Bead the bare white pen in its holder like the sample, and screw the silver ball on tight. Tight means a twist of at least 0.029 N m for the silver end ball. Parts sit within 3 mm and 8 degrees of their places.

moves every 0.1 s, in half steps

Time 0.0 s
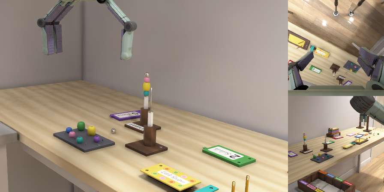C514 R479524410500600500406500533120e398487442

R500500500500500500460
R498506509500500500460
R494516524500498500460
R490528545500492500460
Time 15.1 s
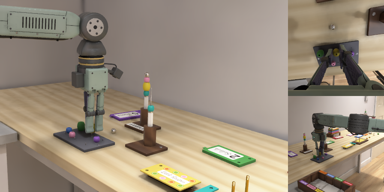C514 R470577492500600500554500416019e391512448

R523436490
R543430483
R561428476
R572428472
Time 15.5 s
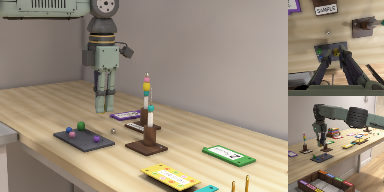C514 R477564489500600500554500416019e398505449

R572430472
R572430472
R567436476
R563444478
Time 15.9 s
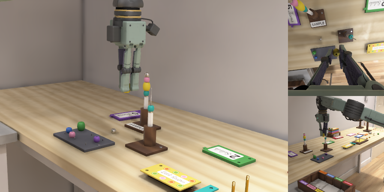C514 R492549483500600500554500416019e410497450

R554456479
R547468481
R539480485
R529492489
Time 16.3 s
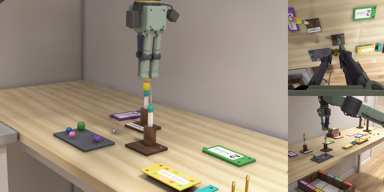C514 R504540479500600500554500416019e420494449

R518498493
R508500496
hold
hold
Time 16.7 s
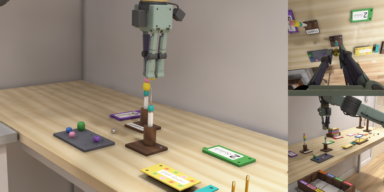C514 R506540478500600500554500416019e422494449

hold
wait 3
R502512501
R503522502
R503522500
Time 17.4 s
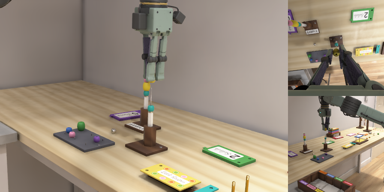C514 R507542478500600500554500416019e422495450

R500516500
R500512500
R502510501
R500512500
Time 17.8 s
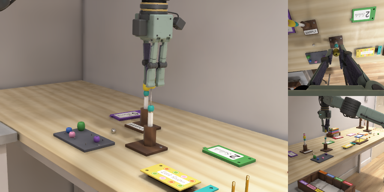C514 R507545478500600500554500416019e422496450

R500516500e498516506
R500526500e497520508
R500536500
R500536500
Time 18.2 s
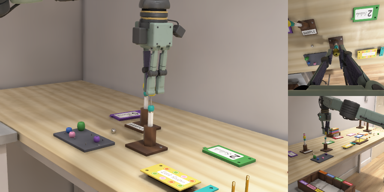C514 R507551478500600500554500416019e421499452

R500528500
R500520500
R499512502500500500510
R499506502500500500509
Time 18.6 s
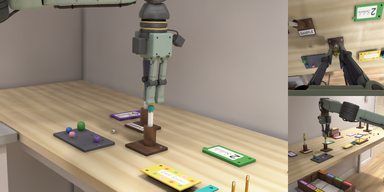C514 R507555478500600500554500416019e421502452

hold
hold
hold
hold
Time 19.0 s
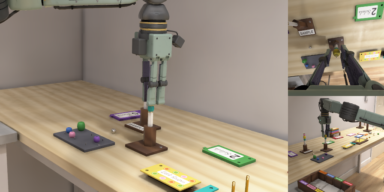C514 R507556478500600500554500416028e421502452

hold
hold
R501480498500494500500
R500456500500484500500
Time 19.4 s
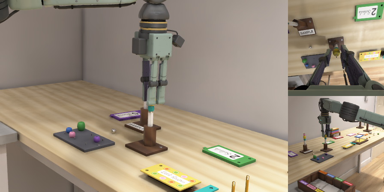C514 R507554478500600500555500417028e421501452

R498428499500468500500
R492418501500454500500
R462448506500444500500
R429498513500438500500
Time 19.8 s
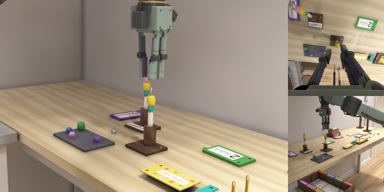C514 R504540478500600500578500437028e419493449

R410536519500436500500
R405554518498436499500e412524493
R407562516497438500500e415542495
R407564519499436502500e420538489
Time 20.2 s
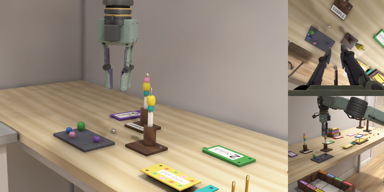C514 R487548482501600500597499474028e401497447

R407562519500436500500
R409562516500438500500
R423558514500446500500
R437554512499454502500
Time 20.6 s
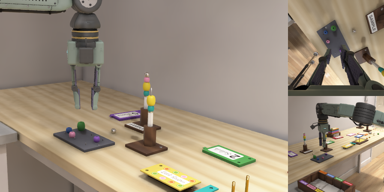C514 R466563486501600500597499524028e386501443

R453550509499462502500
R470544507500472500500
R485534503500484500500
R494520501
